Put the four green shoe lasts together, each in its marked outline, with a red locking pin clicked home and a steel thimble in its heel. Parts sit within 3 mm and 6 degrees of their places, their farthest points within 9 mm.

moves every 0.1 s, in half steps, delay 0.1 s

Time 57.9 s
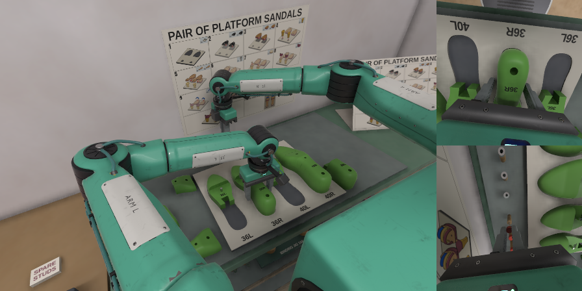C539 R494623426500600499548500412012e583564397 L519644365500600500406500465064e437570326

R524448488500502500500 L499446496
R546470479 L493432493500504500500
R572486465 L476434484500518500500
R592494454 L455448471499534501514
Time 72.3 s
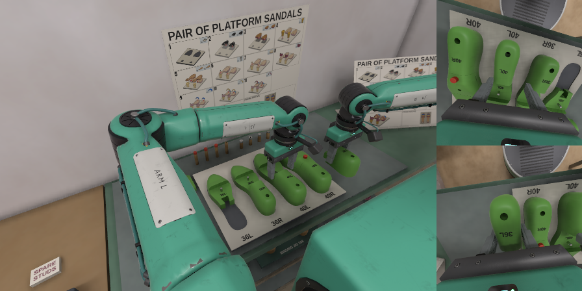C539 R584626387500600500411500454048e678565380 L535628374500600500413500451070e454560336

R391448460 L385494466500504500500
R382472457500498500500e374476565 L376500463
R384490456e370480555 L378498461499504501500
R385496455500498500500e366486545 L381498462
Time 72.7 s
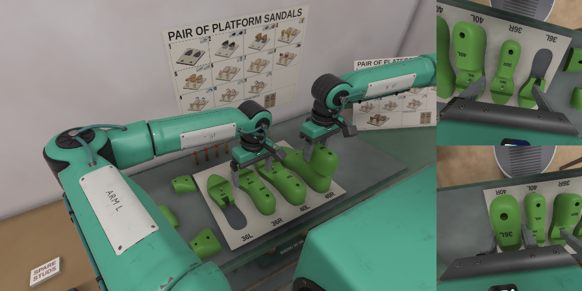C539 R560617379500600500412500453048e655559393 L510626366500600500411501454104e434559322

R385498455e365494535 L381498462500502500500
R382498455e359494523 L378498461500504500500
R382498455e367496514 L378498461
R384496456499498501500e370498502 L381498462500502503500
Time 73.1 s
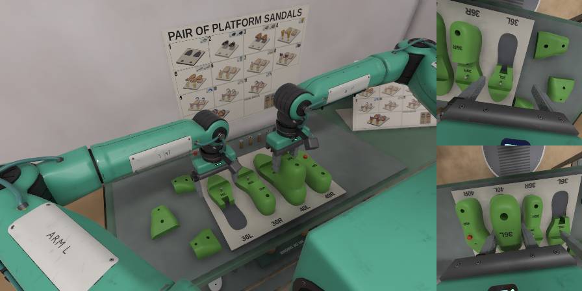C539 R535617369501600500412501453048e625556401 L484626358501600500410501456104e416560300

R385496457e371498492 L381498462500504503500
R388498458 L382498463500504500500
R392502459501498501500 L386498465500502500500
R407514467 L405500469499502501500e481506425
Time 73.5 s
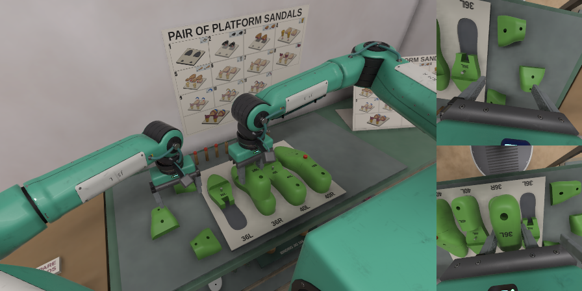C539 R509617359501600499412501452048e596556399 L457626350501600501409501458104e406561276

R430532476 L426508477499502501500e490502449
R462556486 L458528488
R487572495 L483548494
R501562501 L496548498
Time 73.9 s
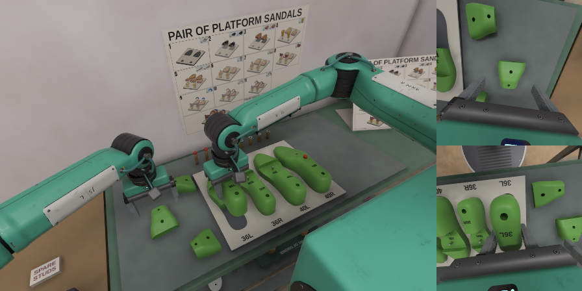C539 R495627354501600500413501451048e579560395 L443631345501600500409501459104e403563263

R504538502 L501534499
R503516500 L504518499
R501502499
hold
